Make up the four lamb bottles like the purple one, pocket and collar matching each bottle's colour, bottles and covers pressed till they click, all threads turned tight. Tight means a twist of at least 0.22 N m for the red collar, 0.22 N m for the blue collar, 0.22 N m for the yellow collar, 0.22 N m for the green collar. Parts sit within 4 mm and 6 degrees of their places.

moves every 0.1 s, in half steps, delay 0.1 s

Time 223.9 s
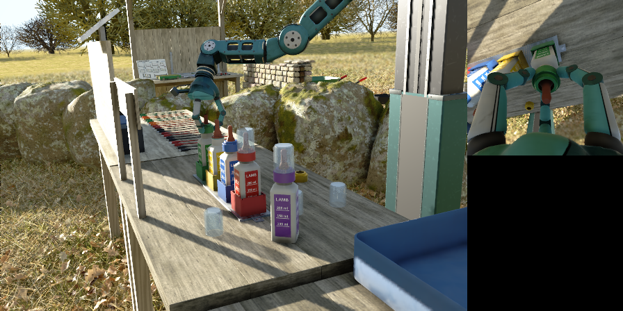C515 R474568599500600501543500590041t500473652i526515652m474515652e545503599

R498504499500548500500i476489489
R498502499500578500500i476489489
R499502497500592500500i476489489
R501502498502594501500i476489489
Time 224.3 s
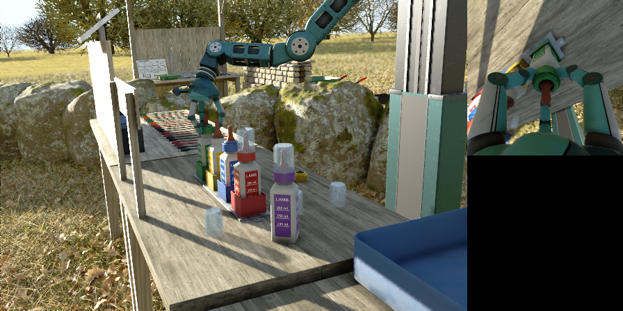C515 R474568599500600500576499565041t500473652i526515652m474515652e550508597

R501502498502594501500i476489488
R499500497499582502500i476489488
R500500496499546502500i476489488
Ri476489488
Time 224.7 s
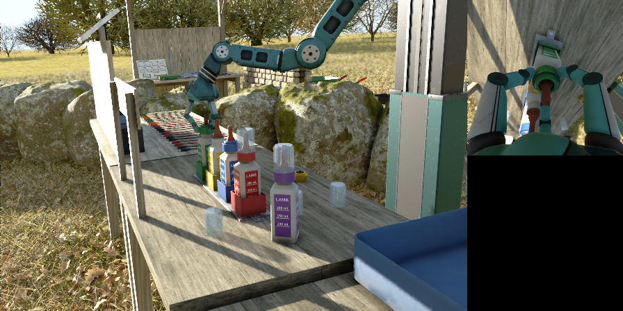C515 R474568599500600500600500509041t500473652i526515652m474515652e556513592

Ri475489488
Ri475489488
Rt500512495i483493493m516490493
Rt500503499i496498499m504498499
R502498496t500499500i501500500m499500500
Rt500499500m499501500
R499498497502496496500t500498500i501501500m499501500
